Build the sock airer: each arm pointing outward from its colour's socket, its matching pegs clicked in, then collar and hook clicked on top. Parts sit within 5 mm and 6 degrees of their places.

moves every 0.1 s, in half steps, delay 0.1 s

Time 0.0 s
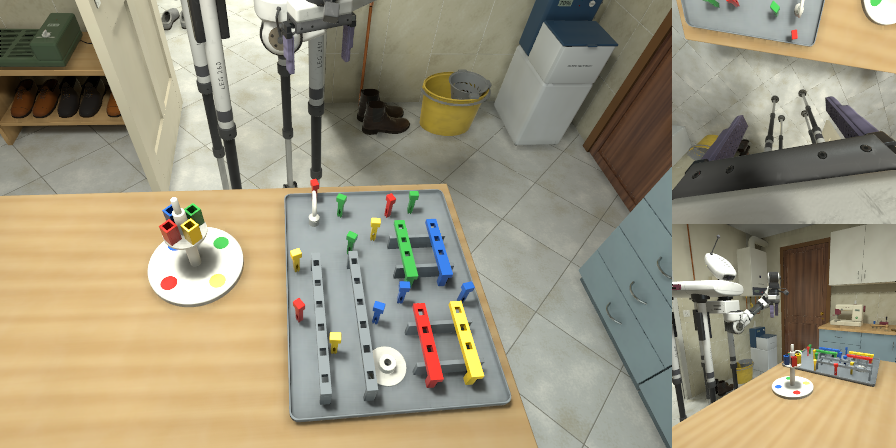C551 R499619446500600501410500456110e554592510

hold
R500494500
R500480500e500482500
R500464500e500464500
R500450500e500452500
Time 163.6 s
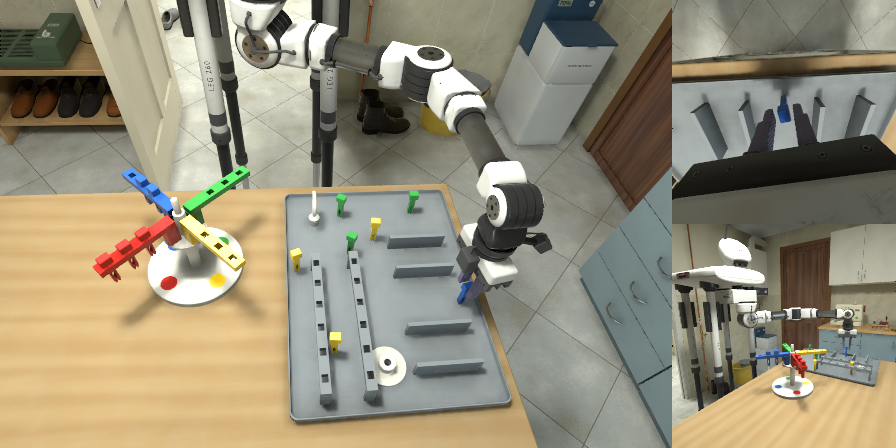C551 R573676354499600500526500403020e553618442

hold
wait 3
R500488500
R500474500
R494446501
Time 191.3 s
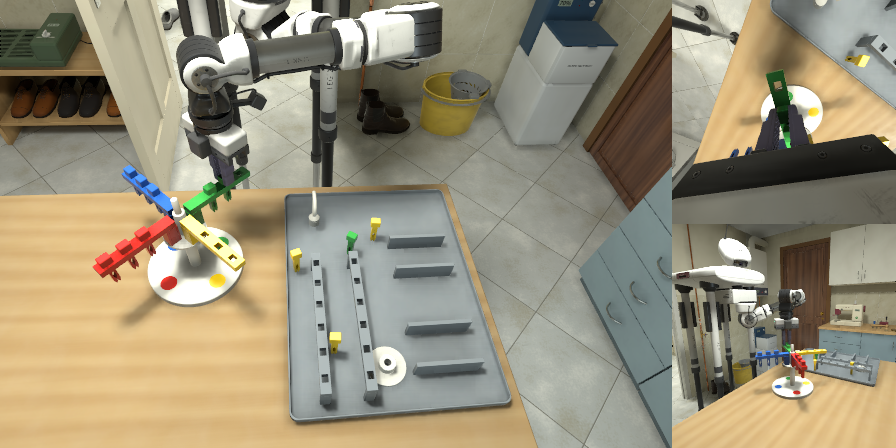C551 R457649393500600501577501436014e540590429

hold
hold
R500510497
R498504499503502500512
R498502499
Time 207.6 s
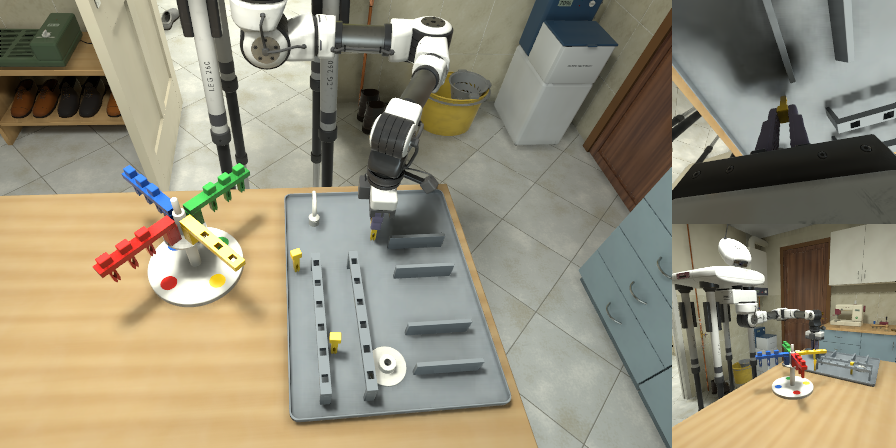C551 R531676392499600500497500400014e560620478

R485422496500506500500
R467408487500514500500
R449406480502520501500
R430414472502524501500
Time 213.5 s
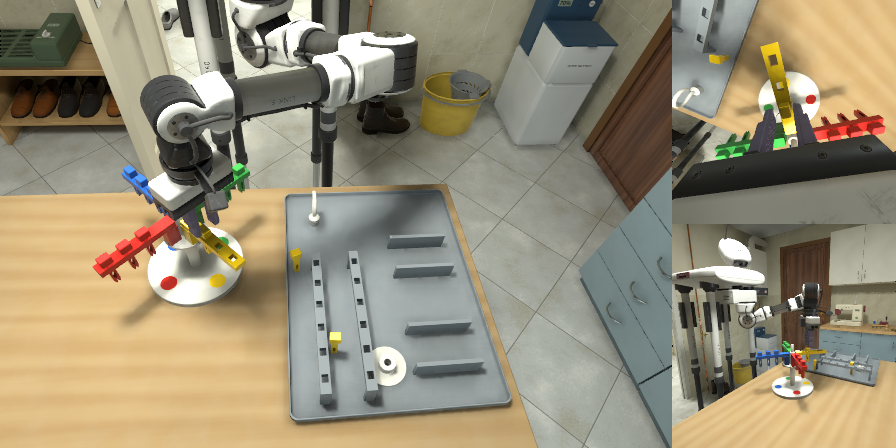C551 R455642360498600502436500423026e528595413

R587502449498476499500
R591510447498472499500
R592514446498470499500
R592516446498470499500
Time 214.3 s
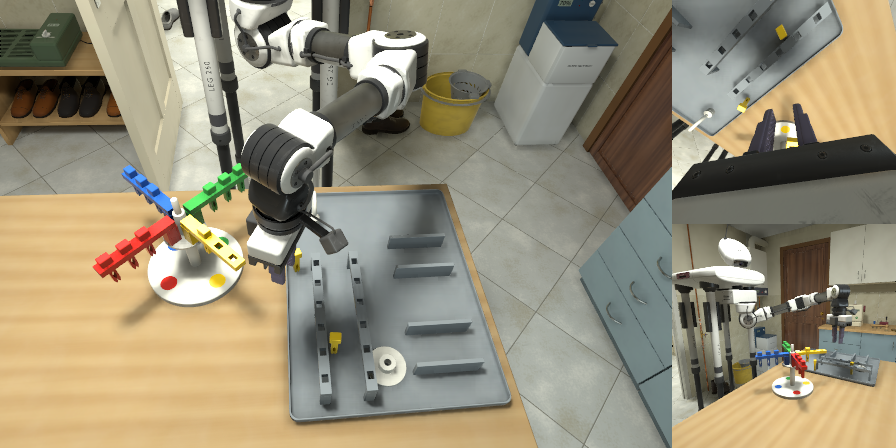C551 R488644340499600501466500406026e534598417

R575558455498472499500
R563572463498472499500
R541578474498478499500
R525574484500488500500
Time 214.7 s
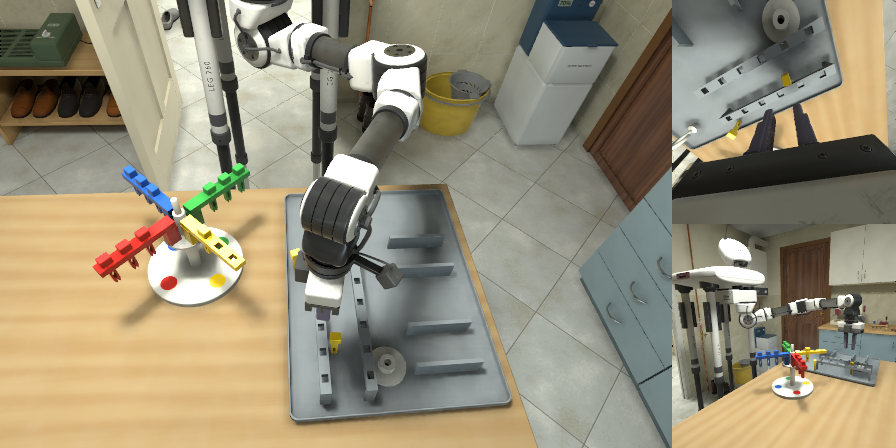C551 R506656330499600500488500401026e534604416

R511554493500494500500
R504536498
R498518499
R499510502
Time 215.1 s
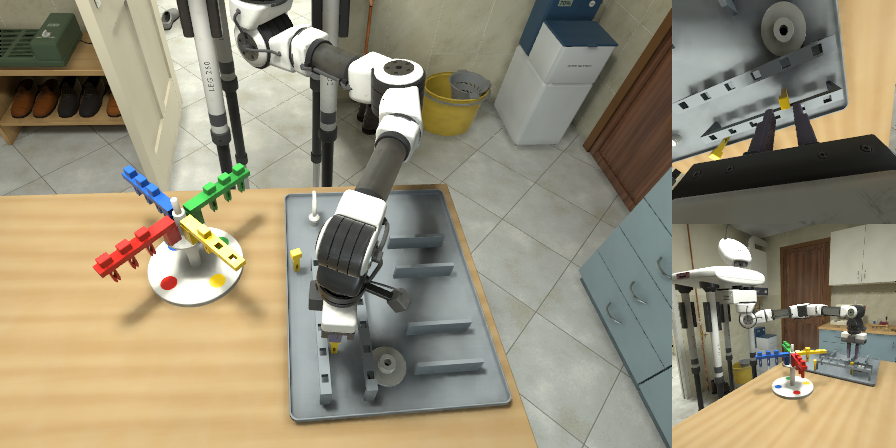C551 R510668328499600500495500400026e535610415

hold
R500502500
hold
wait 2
R500502500500500497500
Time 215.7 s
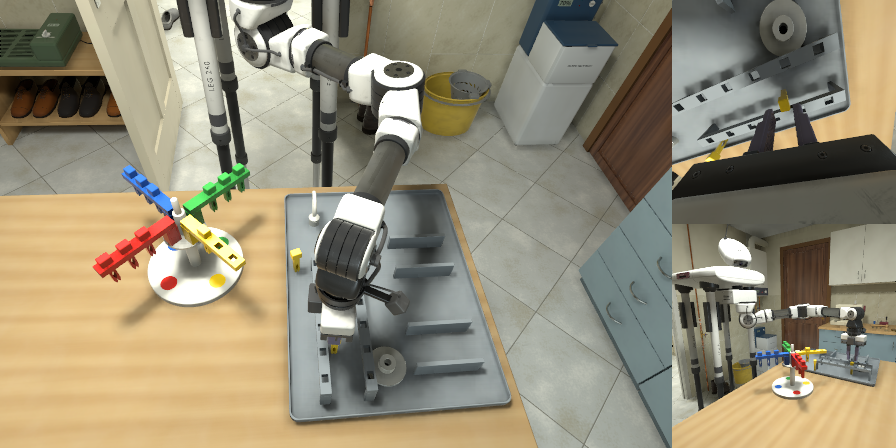C551 R510670328500600500495500400026e535611415

R501504498498500496500
R501506498498498493500
R503510500497496490500
R501514498497498490500
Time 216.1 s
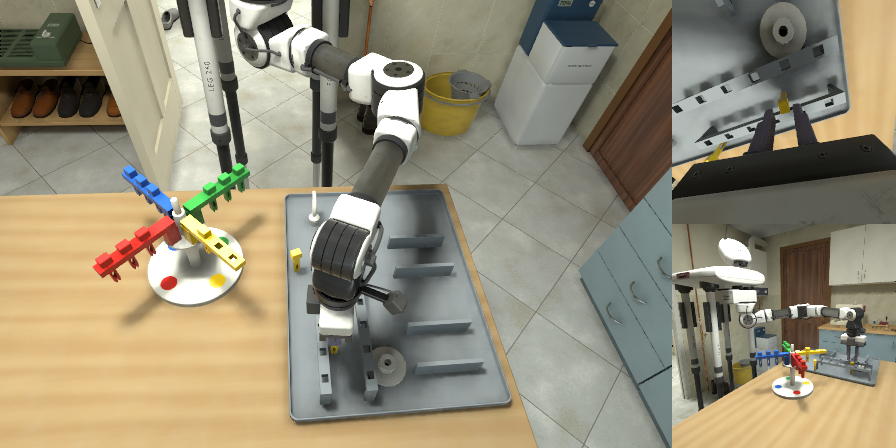C551 R510670328502600499495499400026e535611415

R501518498498498493500
R501520498
R503520500501500498500
hold
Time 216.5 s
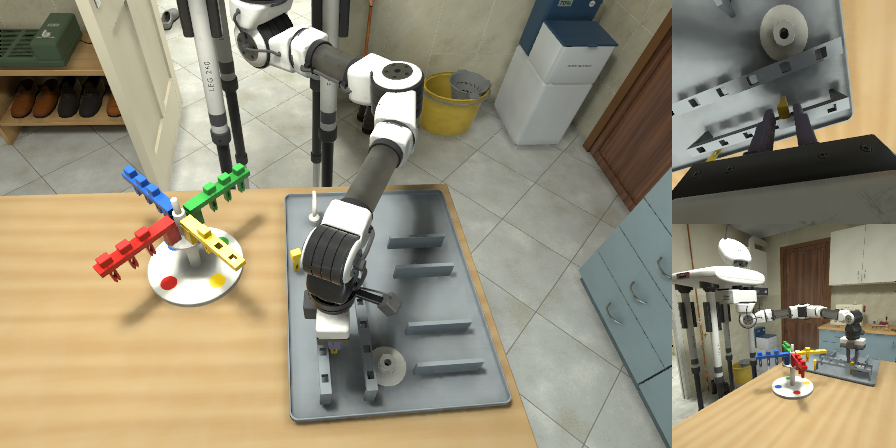C551 R510674327507600498497498400026e534611414

hold
hold
R500500500500500500474
hold
hold
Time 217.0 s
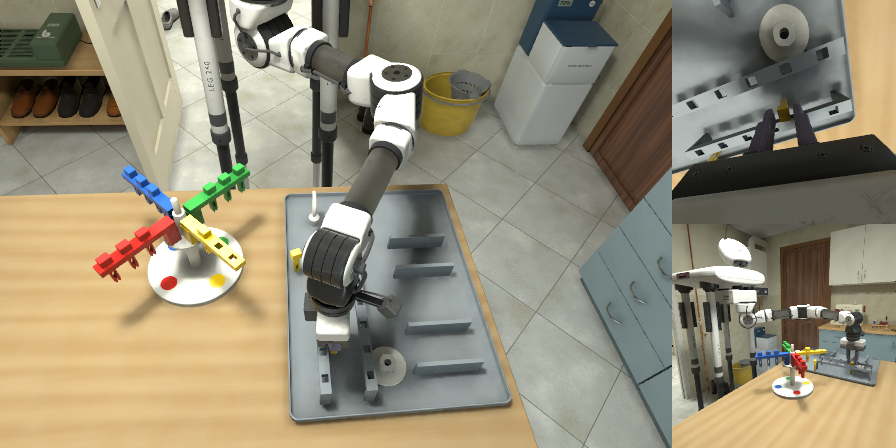C551 R510675327508600499496499400026e534612414

hold
hold
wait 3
R497488500
R497474500
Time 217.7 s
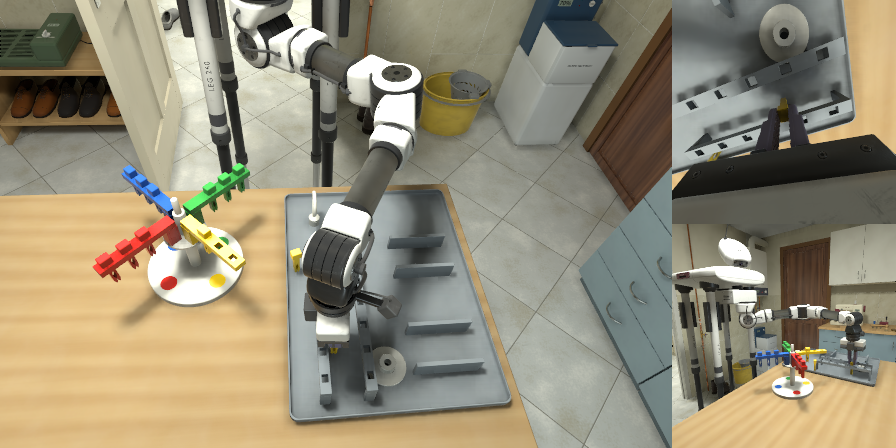C551 R510675327508600499496499400014e534612414

R496450502
R493428502500502500500
R489408504500510500500
R481398508500518503500
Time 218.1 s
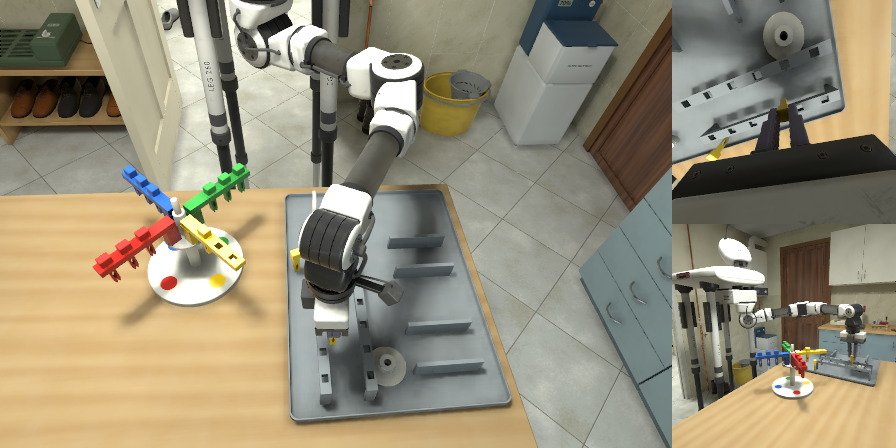C551 R509664328508600498495499400014e534607414

R472396513502524504500
R462398518502528504500
R450408527502532504500
R437418534502532504500
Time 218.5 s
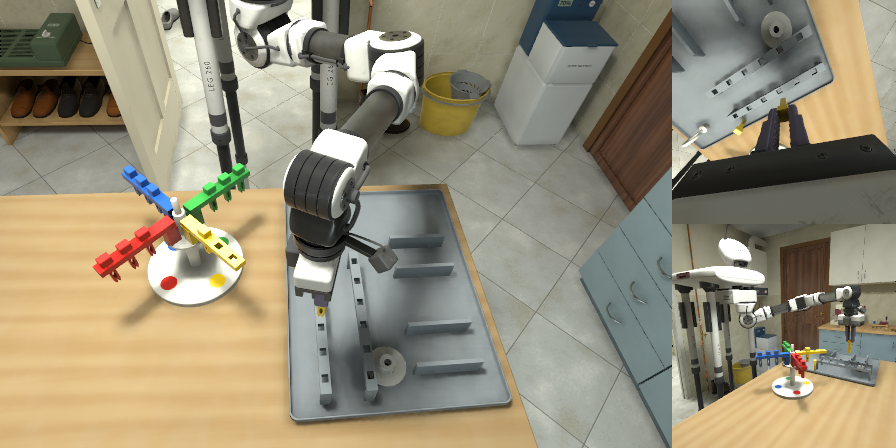C551 R503642330505600498477499403014e532597415

R425436543503530502500
R416452548505530504500
R409470553505530504500
R405480555505530504500
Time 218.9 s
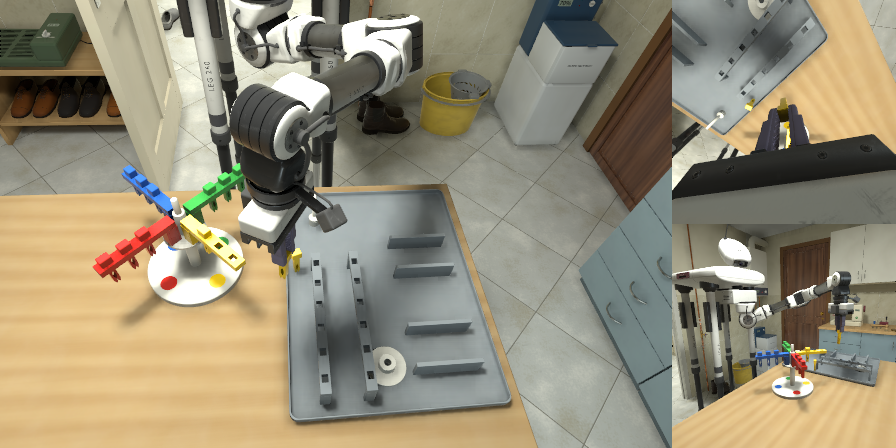C551 R487630339502600499456500410014e530591417

R402486555503530502500
R406492553502530504500
R418504548502522504500
R436516538503514502500
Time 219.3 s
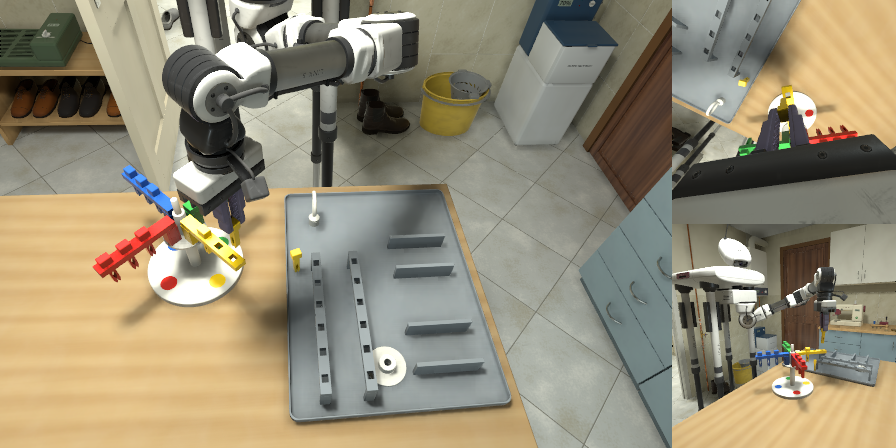C551 R468627351500600500438500421014e528589415

R461524523
R485526509
R497518500
R500508500
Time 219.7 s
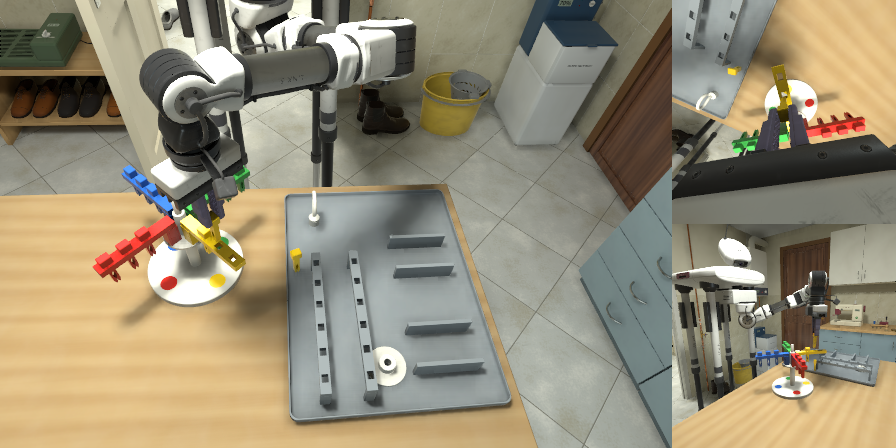C551 R461632355500600502435501424014e527590414

R500502500
hold
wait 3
R500504500
R500510497
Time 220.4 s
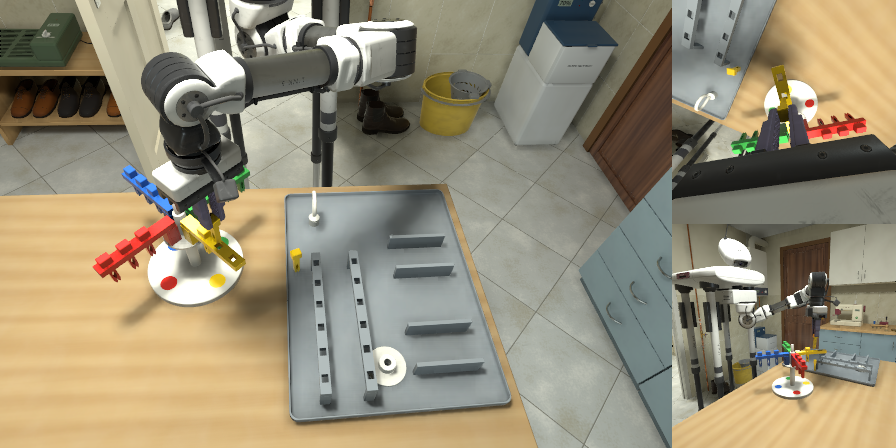C551 R461633355499600502435501424014e527591414

R500518497
R500520500
R500514503
R499506502
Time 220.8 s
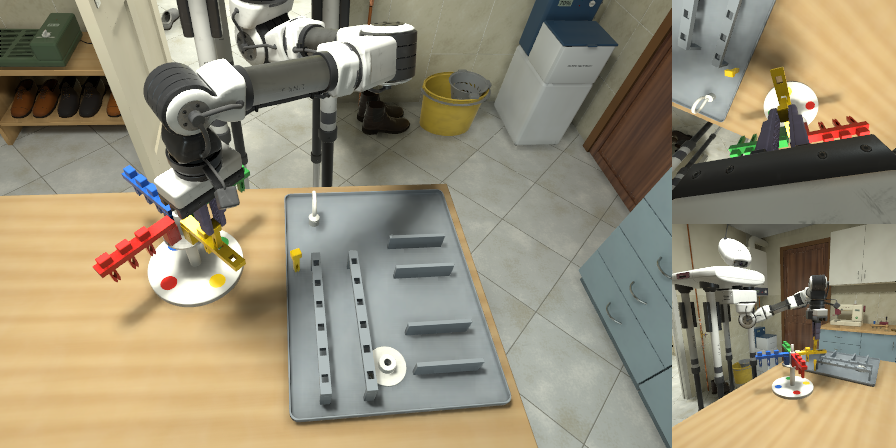C551 R461636355500600501435501424014e527592413

hold
hold
R499522502
R499542502
R497554500
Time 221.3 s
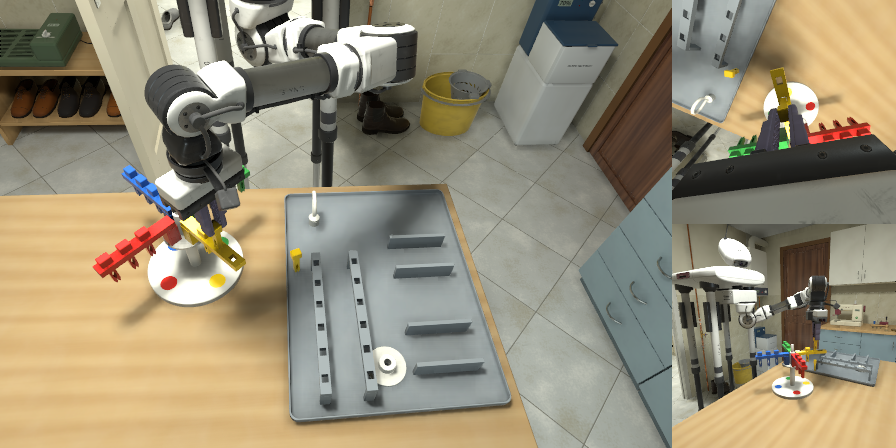C551 R461637355500600501435501424014e528593413

R496554502
R499552502
R499544502
R500528500
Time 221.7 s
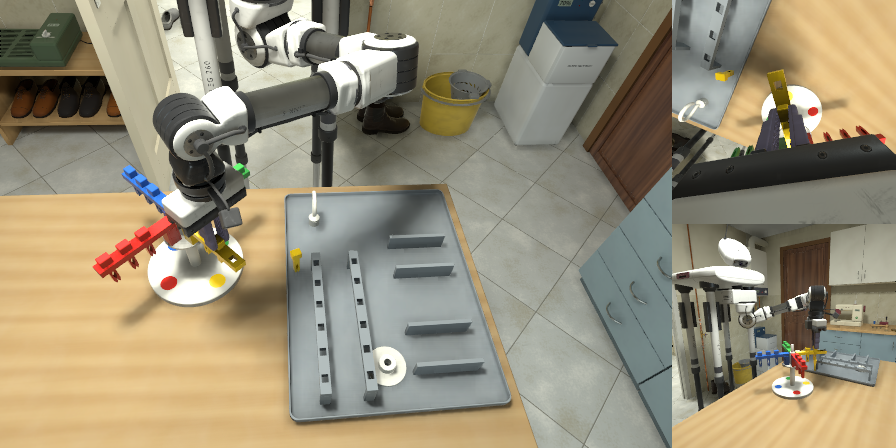C551 R460647355500600501435501424014e529597413

hold
hold
R498512499
R498504499502500501512
R498502499
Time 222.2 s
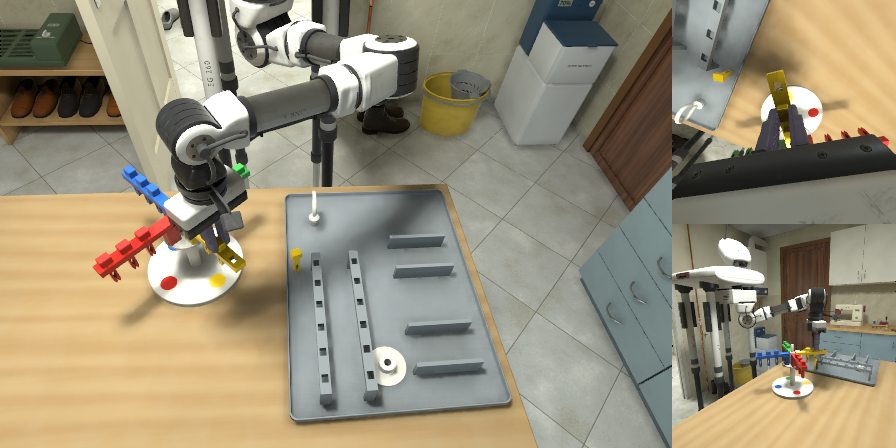C551 R460648355500600501435501424014e529598413

R500502500
hold
hold
hold
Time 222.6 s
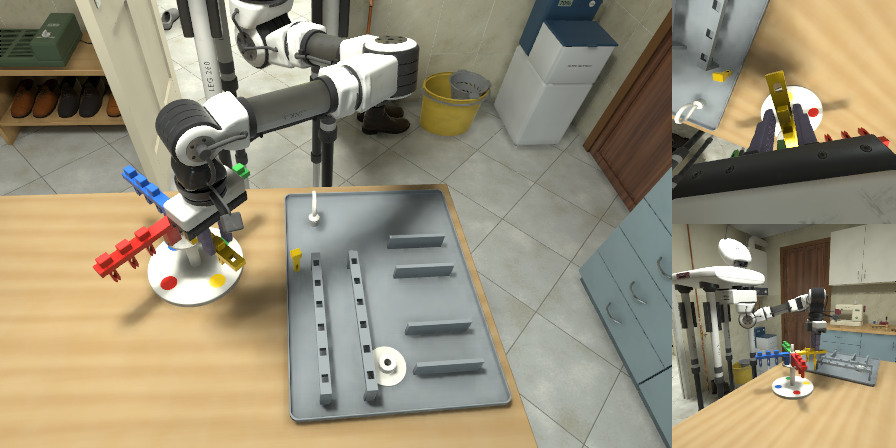C551 R460648355500600501435501424026e529598413

hold
hold
R500488500
R503474500
R513458506500494500500
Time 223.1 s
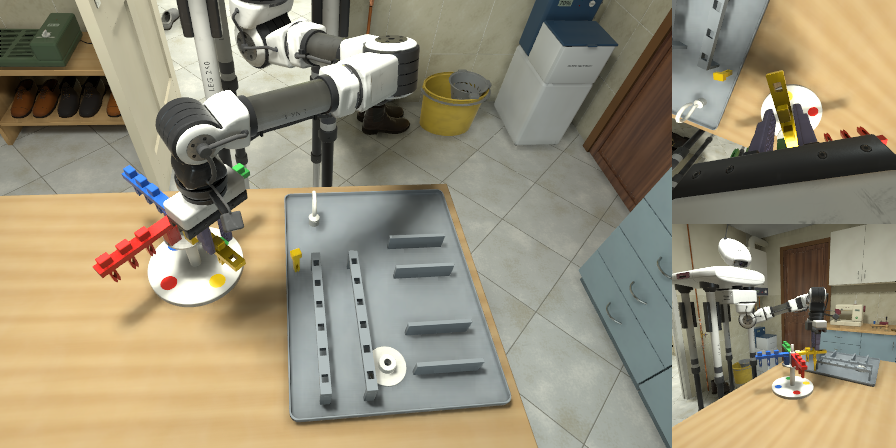C551 R460647355499600501435500424026e529598413

R527452514500486500500
R541460520500476500500
R550478524500466500500
R553490527500460500500
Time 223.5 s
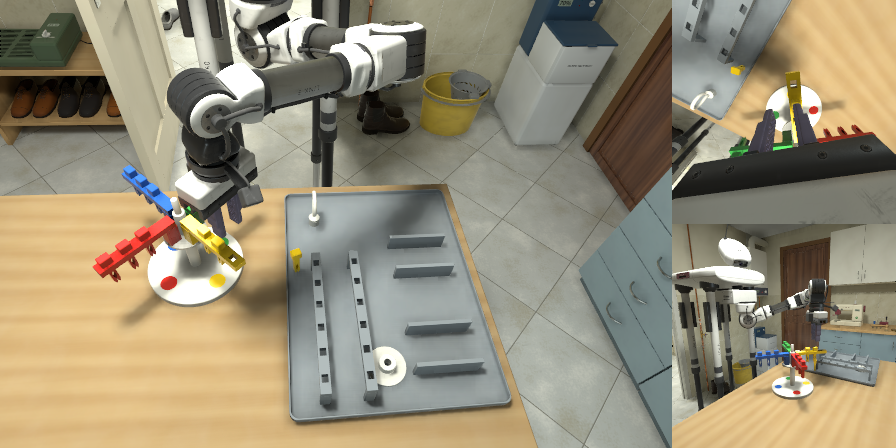C551 R466638358499600501445500416026e532593417

R554496528500460500500
R553502527500460500500
R551506526500460500500
R548516526500460500500
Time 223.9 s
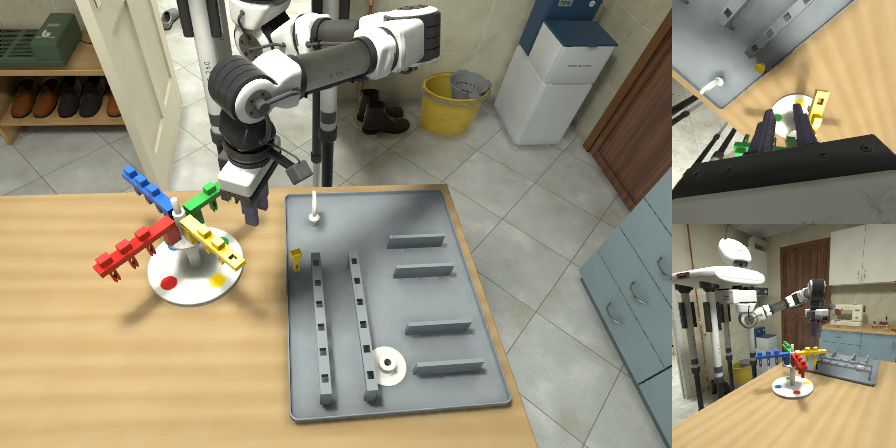C551 R478638363499600500472500404026e539591427

R545526523501460498500
R538540520501460498500
R532548515500460500500
R526552513500460500500
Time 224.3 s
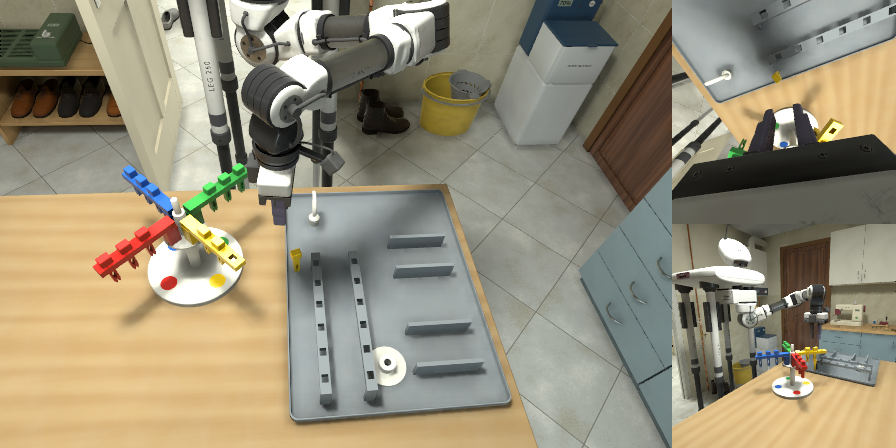C551 R486644368500600500500500400026e545591436

R521554509500460500500
R513556506500460500500
R509560505500460500500
R506564502500464500500
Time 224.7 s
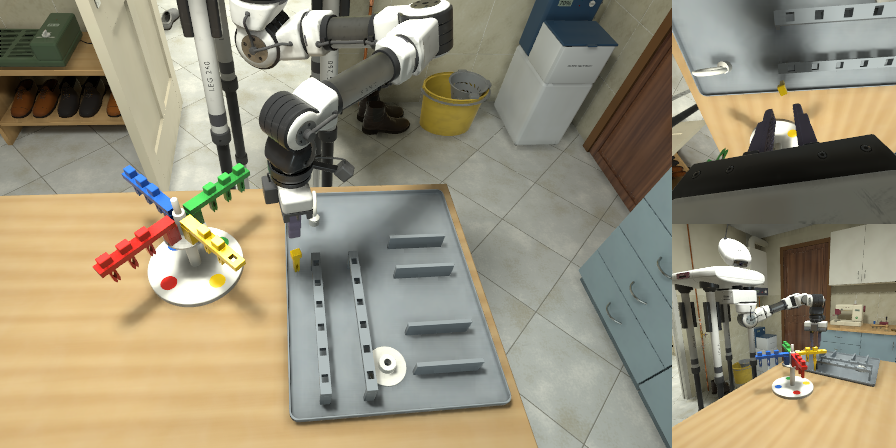C551 R490655370500600500529500404026e548594440

R503564502500470500500
R502554501500482500500
R500538500
R500520500
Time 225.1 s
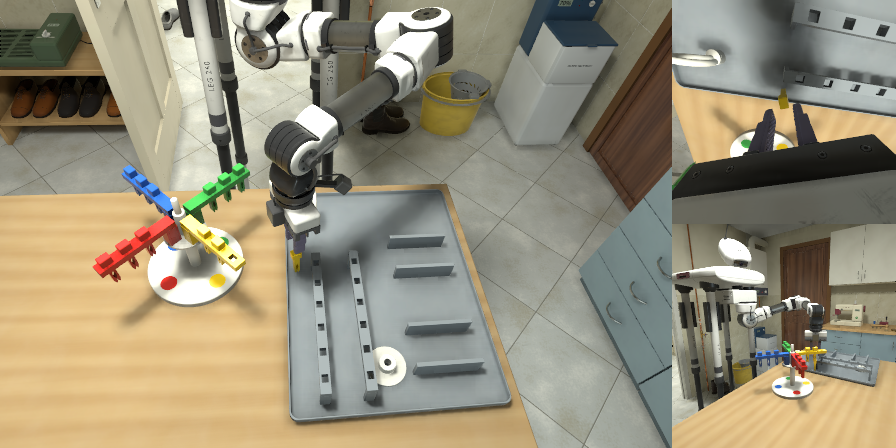C551 R491667370500600500546500411026e549598439

R500510500
R500504500
R500502500
hold
